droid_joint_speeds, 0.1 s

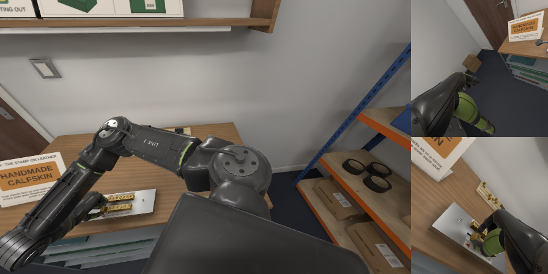R joints 86 11 -112 86 64 -109 138, 481 -131 55, -8 -23 -97, 45 -87 18, 6, tips 15 32 124, 16 60 125, 7 45 63, -10 43 56, -22 42 51. L joints 100 84 -53 124 93 -99 39, 350 353 384, 0 0 -100, -100 0 0, 96, tips 15 12 123, 21 -106 124, 4 -106 125, -13 -107 122, -28 -104 102. Torso joints 421. Base. Head -70 42. Camera 51 -76 597, 25 -70 -67, -94 -34 0

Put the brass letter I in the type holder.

[0.00, 0.01, 0.00, 0.00, -0.01, 0.01, -0.01, 1.00, 0.000, 0.000, 0.000, 0.000, 0.000, 0.000, 0.000, 0.000, 0.000, 0.000, 0.000, 0.000, 0.000, 0.000, 0.000, 0.00, 0.00, 0.00, 0.00, 0.00, 0.00, 0.00, 0.00, 0.000, 0.000, 0.000, 0.000, 0.000, 0.000, 0.000, 0.000, 0.000, 0.000, 0.000, 0.000, 0.000, 0.000, 0.000, 0.000, 0.000, 0.000, 0.00, 0.00, 0.00]
